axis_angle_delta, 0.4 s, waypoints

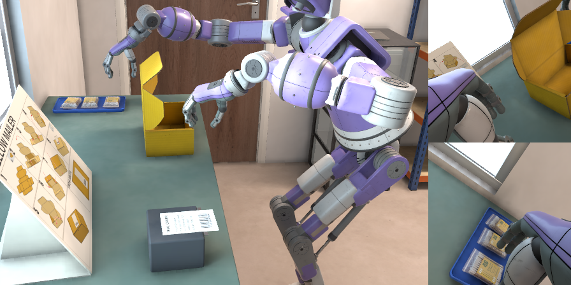R 694 -283 947, -2 2 -100, 100 -6 -2, 65, tips 15 7 125, 21 87 125, 4 87 125, -13 87 121. L 467 268 994, 11 -22 -97, -93 32 -17, 35, tips 15 -22 124, 21 -71 125, 4 -72 125, -13 -72 122. Base. Camera 613 1393 1480, -14 -89 -44, -99 14 2

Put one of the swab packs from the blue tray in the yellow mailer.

right position: 3.3 -1.6 -2.7; rotation: -0.74 -0.60 -0.30 1.3; gripper: 6.5; thumb: 0.0 0.0 0.0; index: 0.0 0.0 0.0; middle: 0.0 0.0 0.0; ring: 0.0 0.0 0.0
left position: 0.0 0.0 0.0; rotation: -0.84 0.49 -0.22 0.1; gripper: 3.5; thumb: 0.0 -0.1 0.0; middle: 0.0 0.0 0.0
base: 0.0 0.0 0.0
